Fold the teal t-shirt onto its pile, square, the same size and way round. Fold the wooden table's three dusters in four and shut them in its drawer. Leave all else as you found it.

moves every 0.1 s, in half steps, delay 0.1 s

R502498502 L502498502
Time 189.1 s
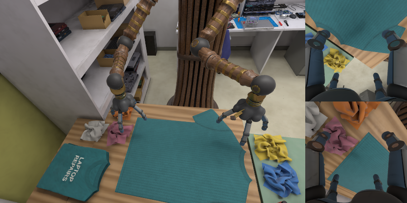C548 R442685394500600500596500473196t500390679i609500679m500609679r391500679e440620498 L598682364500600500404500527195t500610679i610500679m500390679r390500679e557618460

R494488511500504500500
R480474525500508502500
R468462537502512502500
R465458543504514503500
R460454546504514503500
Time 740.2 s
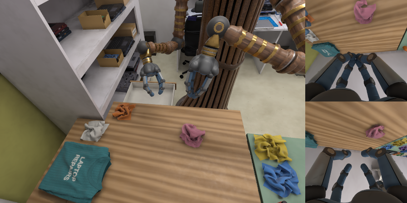C548 R487660415521565427579445474051t500465678i535500679m500535679r465500679e533652543 L533628375469588464587541526003t500511679i512500680m502487680r490498679e648601370

R493508505492484497500 L489492504508472513500e489494494
R493508503490486496500 L489492504508474513500e486500498
R493508505490486496500 L489492504510474514500e488498496
R493506505492486497500 L491492505510474512500i494500497e489492492
R493506505492486497500 L491492505508476511500e486504500
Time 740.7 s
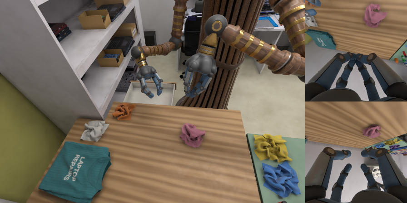C548 R485663415534558426580441491051t500465678i535500679m500535679r465500679e528652542 L530626376468588464571548552004t500510679i512499680m502487680r490498679e645602370

R493508505492486497500 L491494507508476511500e485514506
R495506505494488499500 L491494507508476511500e488500498
R495506503494488499500 L491494505506478511500m501505497e491488491
R495504503492488497500 L493494503507480509500t500497498r503500498e490500496
R495504503492488497500 L493494503507480509500e487508504
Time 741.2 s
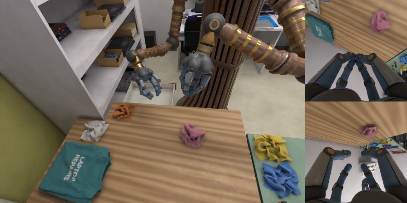C548 R484665416545552427579439505051t500465678i535500679m500535679r465500679e522651541 L528625376467587464552549570004t500510679i512499680m502487679r490498679e642601369

R497506504494490497500 L491494505507480509500e491494494
R497504504496490497500 L491496505507482509500e494484489
R497502504496492499500 L495496503505486507500e495494495
R499500504 L497496504t500502500i500500499m500499500r497500501
L499498504500498502500t500498500i496500500m500503500r502500501
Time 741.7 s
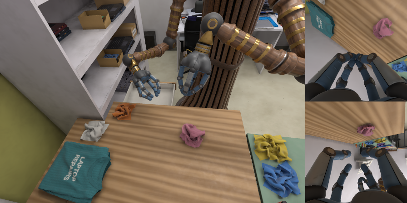C548 R483666416553547429577438516051t500465678i535500679m500535679r465500679e517650540 L526624376466587463534548581004t500510679i512499680m502487679r489498679e640601368

Li496500499r502500500
Lr503500500
L506504503t500500498m501502497r502500498
L516522503500498498500t500497497i492500496m501506496r505500497
L528540504498494498500t500497497r505499496
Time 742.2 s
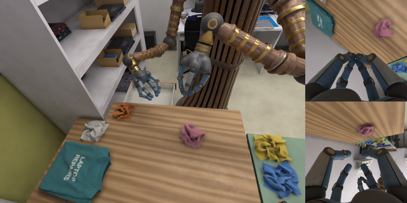C548 R483666416553547429577438516051t500465678i535500679m500535679r465500679e517650540 L526624376466586463533548581005t500511680i512500681m502487680r489498680e641601369

L534550503498492498500i493499496e533518520
L538556504499492496500e537516520
L540560504499492496500e538518526
L538564504499492496500e538520528
L538570504499490496500i494500496e536518528
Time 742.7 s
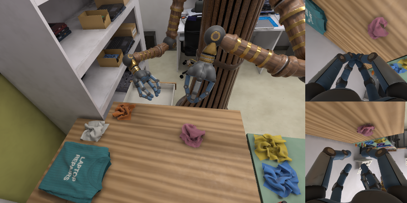C548 R483666416553547429577438516051t500465678i535500679m500535679r465500679e517650540 L535639376471587460529548583004t500511678i511500680m502487679r490498679e651607375

L538574504497490495500m500505497
L536576504497490495500
L534578503499490494500
L532580503499490494500r504500498e517516521
L528582502499490496500e513514520
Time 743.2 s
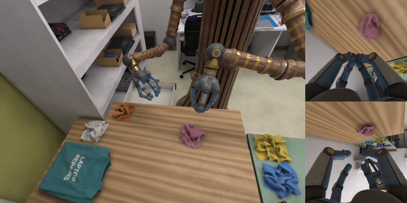C548 R483666416553547429577438516051t500465678i535500679m500535679r465500679e517650540 L546660376478587456523549584004t500511678i512500680m502487679r490498678e661612384

L524584504499488496500t500498498e507518521
L521582505499488496500
L517580505499490496500
L514580504499490496500
L508580503499490496500
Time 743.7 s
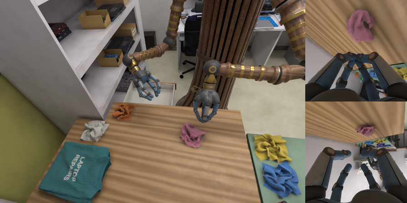C548 R483666416553547429577438516051t500465678i535500679m500535679r465500679e517650540 L552684376487587452516549586005t500512678i512500679m502487679r490498678e663617390

L506576503499492496500
L503572505498494498500e480520511
L501570504
L499566504500500500500
L500560502m500504498
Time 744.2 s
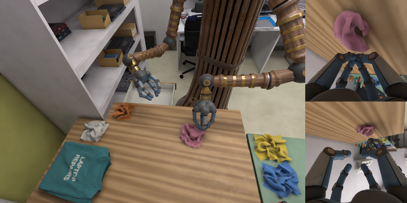C548 R483666416553547429577438516051t500465678i535500679m500535679r465500679e517650540 L554706376493587451512550586005t500512678i512500679m502487679r490498678e659624395

L502556502
L502544502500500500500t500493497i489500494m499510495r510500495
L502522502t500487493i480500488m499518489r518500489
Lt500484491i475500484m499523485r523501485
Lr522501486
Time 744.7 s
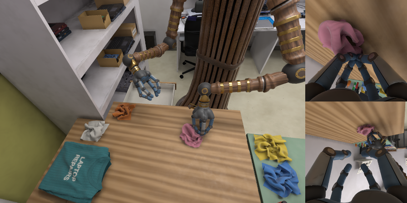C548 R483666416553547429577438516051t500465678i535500679m500535679r465500679e517650540 L554719376493587450512550586002t500510678i511500679m502488678r491498678e657627398

Lt500485492i476500485m499523486
Lr522501486
L500498502506500499500
L498498500514500498500t500485491m498523486
L499498496521500497500t500484491i475500485m498524486r523502486
L499500494525500496500i475500484
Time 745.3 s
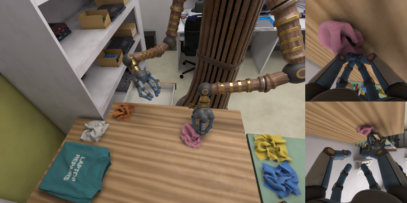C548 R483666416553547429577438516051t500465678i535500679m500535679r465500679e517650540 L554719376494589455512545588001t500509678i510500679m502489679r491498678e657627398

L499500494527500496500m498524485
L499500494529500497500r523502485e491488480
L497500493529500497500
L497502495529500497500
L498502498527500498500
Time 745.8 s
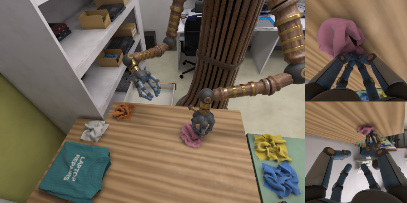C548 R483666416553547429577438516051t500465678i535500679m500535679r465500679e517650540 L553720375498598479514521597001t500509679i510500680m502489679r491498679e655624393

L498500498523500498500
L498500500516500499500
hold
hold
hold
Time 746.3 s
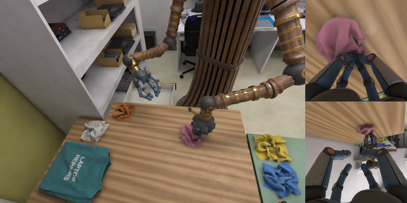C548 R483666416553547429577438516051t500465678i535500679m500535679r465500679e517650540 L553720374499600497514503599001t500509679i510500680m502489679r491498679e653623391

hold
L502502502
hold
L500502502
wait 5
L502506502
hold
hold
hold
hold
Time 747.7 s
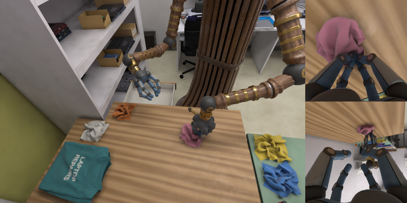C548 R483666416553547429577438516051t500465678i535500679m500535679r465500679e517650540 L553720374499600497514503599001t500509679i510500680m502489679r491498679e653623391

L502504502
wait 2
L504504503
L512502502
L520502499
L527502498
L531502499
L533504497
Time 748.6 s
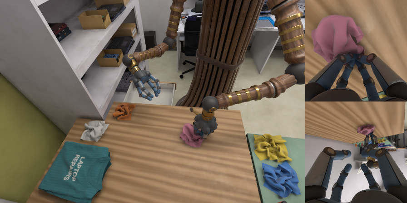C548 R483666416553547429577438516051t500465678i535500679m500535679r465500679e517650540 L556721374499600497514503599001t500509679i510500680m502489679r491498679e656623392

L535504496
L537502496
L539504498
L539504498
L541504496
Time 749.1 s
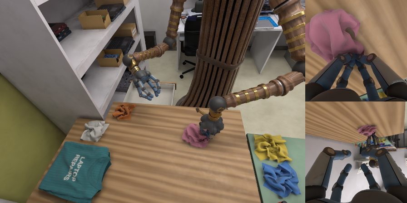C548 R483666416553547429577438516051t500465678i535500679m500535679r465500679e517650540 L565721373499600497514503599001t500509679i510500680m502489679r491498679e664620394

L543504495
L541504495
L541504496
L543504497
L543504497
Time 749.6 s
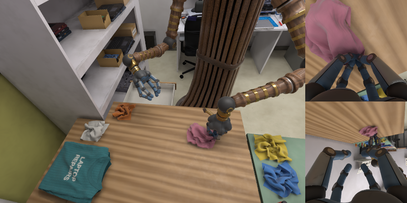C548 R483666416553547429577438516051t500465678i535500679m500535679r465500679e517650540 L575721371499600497514503599001t500509679i510500680m502489679r491498679e673617396

L541504498
L539504498
L539504496
L539504498
L537504498
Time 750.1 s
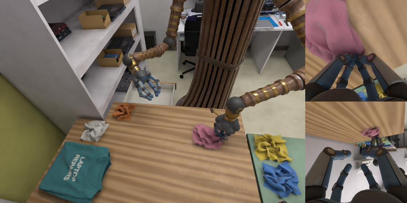C548 R483666416553547429577438516051t500465678i535500679m500535679r465500679e517650540 L585721370499600497514503599001t500509679i510500680m502489679r491498679e680614398

L535504498
L533504497
L529504499
L524504500
L516504501
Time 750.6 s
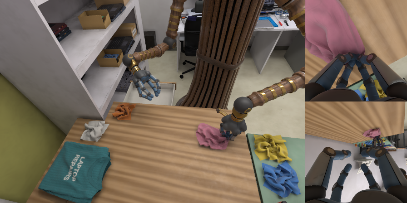C548 R483666416553547429577438516051t500465678i535500679m500535679r465500679e517650540 L593721369499600497514503599001t500509679i510500680m502489679r491498679e686611400

hold
hold
R519508495508502503500t500502501i498500500m500498501r503500500 L504488501i476500484m498523485r522502485e500478476
R537516486515506508500t500503499i494500498m500495498r506500497 L504470501t500495495i488500491m498511491r510502492e502458460
R550520480518508513500t500501500i498500500m500498500r502500500 L500460502t500515501i509500497m498492497r489502498e503464468
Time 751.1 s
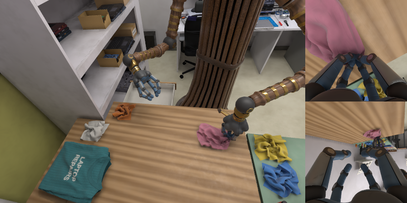C548 R485667416552549430577438514050t500466679i534500679m500535679r465500679e518650540 L595720369499600497514503599001t500509679i510500680m502489679r491498679e688608399

R556524481522508514500 L498456502t500522500i524500501m498479500r475501502e505476481
R560526479524510514500t500500501 L498454502498508500500i521499501r478501502
R560528477526512516500 L496456501496516499500t500511500m500485502
R565530476528512517500 L496458499496520499500
R567530474528510517500 L496458497496520499500i502500500
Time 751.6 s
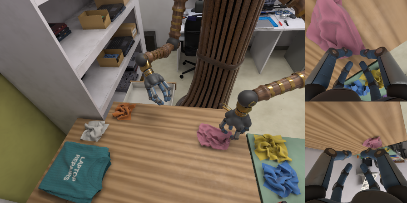C548 R499675409538570439585448494047t500467679i532500679m500533679r467500679e524651539 L595708368499600495520505598042t500531679i531500679m500470679r469500679e690600393

R565530472528510517500 L499460496496520499500
R563530474526510516500 L497464495496520499500
R558526477524510514500e468486462 L497468495496518499500
R554524478522510514500 L497472495496518499500r500500499
R548522481520508513500 L496478497496516499500
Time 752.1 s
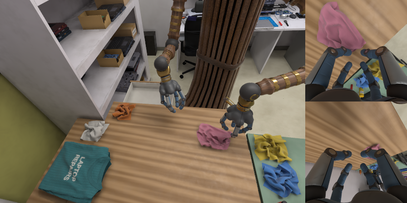C548 R517684401522588457590465474046t500467679i532500679m500533679r467500679e520649531 L594698366498600492538508592046t500533679i533500679m500467679r468500679e691591388

R543518485516506511500 L496484497498512500500
R526508492509504506500 L500490498
L500494502500502500500
hold
L499498504
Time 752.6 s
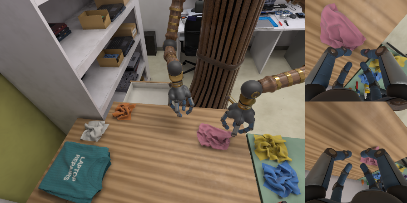C548 R525689398512594468591476465046t500467679i532500679m500533679r467500679e516646522 L593695365498599490546510588046t500533679i533500679m500467679r468500678e691587385

L501500504t500497500i497500500m500502500r502500500
L503504509500504500500t500495500i495500500m500505500r504500500
L504508515502508500500t500495500i495500500
L503510519502510498500t500495500i494500500m500505500r504500500
L505514521502512498500t500495500i494500500m500505500r504500500
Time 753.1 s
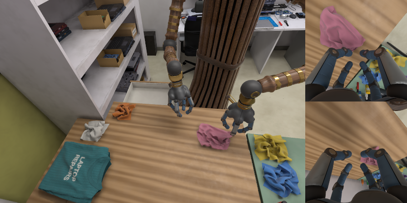C548 R525689398513594468591476465046t500467679i532500679m500533679r467500679e516646522 L594696367498600491549509587038t500528679i529500679m500471679r471500679e691587386

L505518521504514499500t500495500i494500500m500505500r504500500
L503518519504514499500t500495500i494500499m500505500r505500500
L503522519504516499500t500495500i494500499m500505500r505500500
L503526517504516499500t500495500i494500500m500505500r505500500
L504526515504516499500t500495500m500505500r505500500e484498485
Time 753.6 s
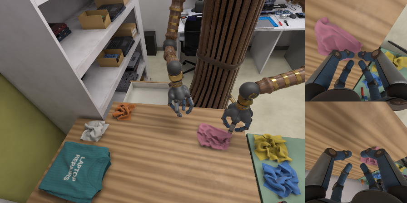C548 R525689398513594468591476465046t500467679i532500679m500533679r467500679e516646522 L595701372498600495561505579023t500521679i520500679m500478679r477500679e690587384

L504528515504516499500t500495500i495500500m500506500r505500500e482498485
L502530511504516499500t500495500i494500500m500506500r505500500
L501530508504514499500t500495500i494500500m500506500r505500500
L501532506502510498500t500495500i494500500m500506500r505500500
L500530502500506498500t500494499i493500499m500506499r506500499
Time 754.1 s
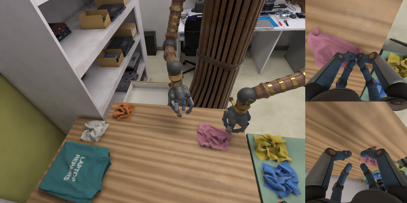C548 R525689398513594468591476465046t500467679i532500679m500533679r467500679e516646522 L595710375499600499572501569007t500513679i513500680m500486680r484500679e686588381

L500532502t500494499m500507499r506500500
L499532504r506500499
L501530504r507500499
L502526502t500494496i491501495m500508495r507500496
L500514502t500488493i481501491m500517490r515500491
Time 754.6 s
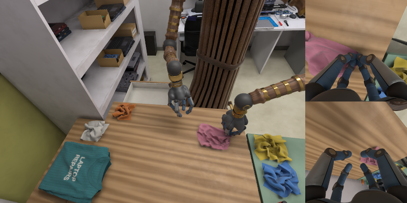C548 R525689398513594468591476465046t500467679i532500679m500533679r467500679e516646522 L595719375500600500574500568002t500510681i512499681m500488681r487500681e683593382

Lt500482490i473501485m501524485r522500485
Lt500481489i471501483m501526484r525500484
Lr525500484
L502502500500500500500m501525483
Lm501525483
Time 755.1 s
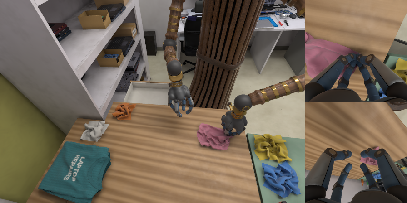C548 R525689398513594468591476465046t500467679i532500679m500533679r467500679e516646522 L595721375500600500574500567000t500509680i509499681m499491680r489500680e682593382

hold
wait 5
L503502505
L504502511
L505502519
L508502524
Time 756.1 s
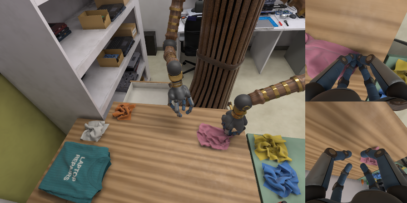C548 R525689398513594468591476465046t500467679i532500679m500533679r467500679e516646522 L596721376500600500574500567000t500509680i509499681m498491680r489500680e683593383

L510502528
L509502530
L507502530
L507502532
L509502532
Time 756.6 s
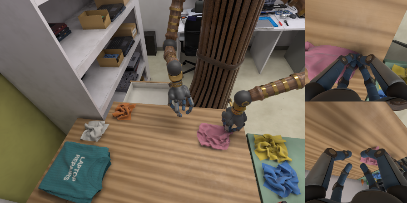C548 R525689398513594468591476465046t500467679i532500679m500533679r467500679e516646522 L598721383500600500574501567000t500509680i509499681m498491680r489500680e685594385

L509502532
L507502530
L508502528
L508502526
L506504523
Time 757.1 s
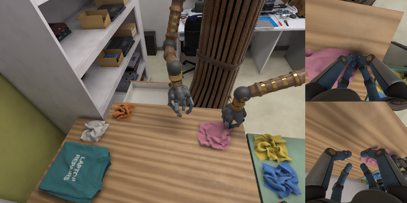C548 R525689398513594468591476465046t500467679i532500679m500533679r467500679e516646522 L600721390500600500574501567000t500509680i509499681m498491680r489500680e688595388

L505504519
hold
hold
hold
L500484502500502500500
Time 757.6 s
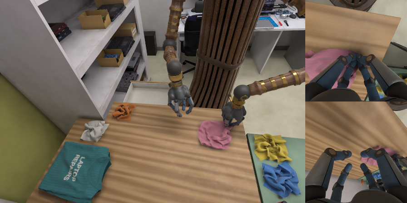C548 R525689398513594468591476465046t500467679i532500679m500533679r467500679e516646522 L600721392500600500574501567000t500509680i509499681m498491680r488500680e689596389

L496468499500504500500
L491466494500512498500
L489472492500520498500
L487478492500524500500
L487482492500524500500
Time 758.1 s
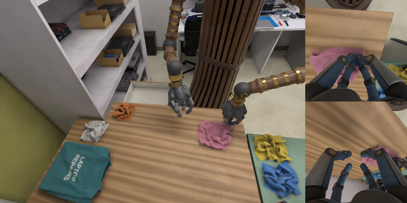C548 R525689398513594468591476465046t500467679i532500679m500533679r467500679e516646522 L598714390500600500581500559000t500509680i510499682m499491680r489500680e688591385

L487488492500522500500i473501481
L489494492500518500500
L495496495t500487493i481501488m501517490r517500490
L500496500500502500500t500494497i491500495m500507496r507500496
L499498504t500495497i492500495m500506496r506501496
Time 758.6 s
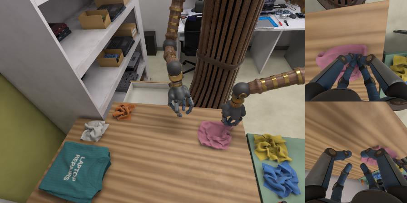C548 R525689398513594468591476465046t500467679i532500679m500533679r467500679e516646522 L596712388500600500589500546000t500509680i510499681m499491680r488501680e683586378

hold
Lr507501496
Li492500495m500507496
Lt500498497i495500496m499504497r504501497
Lt500509499i506500498m499493499r494501499
L502498502t500519499i521500500m499479500r482501499
Lt500522500i525500501m500476501r480501500
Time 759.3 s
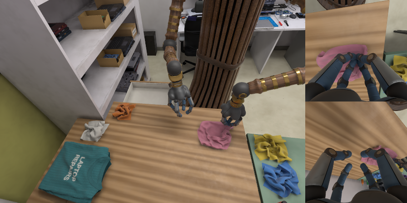C548 R525689398513594468591476465046t500467679i532500679m500533679r467500679e516646522 L596712388500600500589500545004t500512679i512499680m498489679r486501679e683586378

Li517500500m500482500r484500500
Lm501492500
Lr497499500
Lr500499500
Lt500499500m501500500
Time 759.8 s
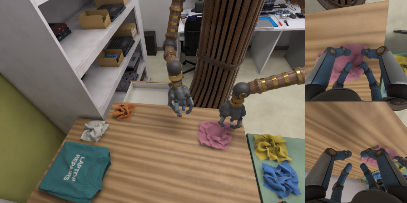C548 R525689398513594468591476465046t500467679i532500679m500533679r467500679e516646522 L596712388500600500589500546048t500534679i534499679m499466679r467501679e683586378

Li499501500
Lm501501500r501499500
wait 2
L499516504
L499532504
L497538504
L497534504
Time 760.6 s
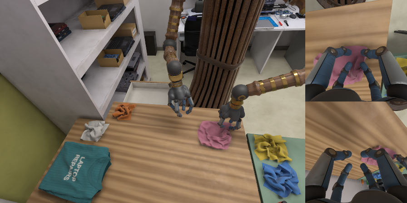C548 R525689398513594468591476465046t500467679i532500679m500533679r467500679e516646522 L596717388500600500589500546046t500533679i533500679m500467679r467500679e682589379

L499520504
hold
L500500502
hold
hold
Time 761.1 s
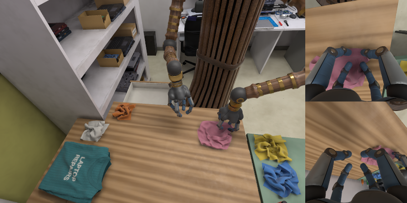C548 R525689398513594468591476465046t500467679i532500679m500533679r467500679e516646522 L595721388500600500589500545046t500533679i533500679m500467679r467500679e681592380

hold
L501500504
hold
L500500502
L500502502
Lr499500501
L500502502
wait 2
Lt500496500i496500500m500504500r502500501
Lt500495500i494500500m500505500r504500501
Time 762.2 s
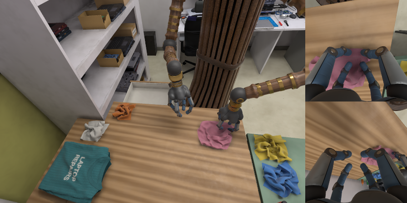C548 R525689398513594468591476465046t500467679i532500679m500533679r467500679e516646522 L595721388500600500589500546046t500533679i533500679m500467679r468500679e681592380

Lt500494500m500505500r505500500
Lt500494500i494500500m500506500r505500500
Lt500495500i494500500m500506500r505500500
Lt500495500i495500500m500506500
Lt500495500i494500500m500506500r504500501
